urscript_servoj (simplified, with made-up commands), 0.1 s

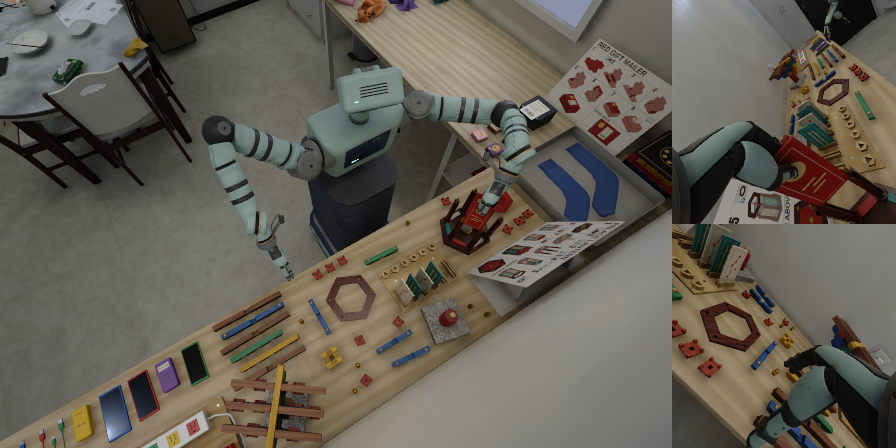R joints 48 147 -74 137 -62 12 171, 315 -460 954, 0 0 -100, 100 0 0, 81, tips 13 -10 103, 18 89 104, 3 90 105. L joints 80 70 -40 101 128 -83 10, 530 172 1077, 8 -7 -99, -45 89 -10, 0, tips 13 -34 103, 18 -44 105, 3 -43 105. Torso joints 195. Base. Camera 765 -464 2052, -40 19 -90, 51 86 -4
right: servoj([0.8344, 2.5609, -1.2854, 2.3838, -1.0908, 0.2144, 2.9909])
right: rq_move(0)
right: set_thumb([0.013, -0.010, 0.103])
right: set_index([0.018, 0.089, 0.104])
right: set_middle([0.003, 0.090, 0.105])
left: servoj([1.3890, 1.2297, -0.6980, 1.7674, 2.2318, -1.4515, 0.1751])
left: rq_move(255)
left: set_thumb([0.013, -0.034, 0.103])
left: set_index([0.018, -0.044, 0.105])
left: set_middle([0.003, -0.043, 0.105])
set_torso([0.195])
set_base([0.000, 0.000, 0.0000])

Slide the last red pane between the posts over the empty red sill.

right: servoj([0.8352, 2.5611, -1.2859, 2.3838, -1.0906, 0.2149, 2.9903])
left: servoj([1.3429, 1.2180, -0.7010, 1.7624, 2.2126, -1.4226, 0.1516])
left: rq_move(254)
left: set_thumb([0.019, -0.072, 0.076])
left: set_index([0.015, -0.017, 0.087])
left: set_middle([0.005, -0.025, 0.094])
set_base([0.000, 0.000, -0.0001])
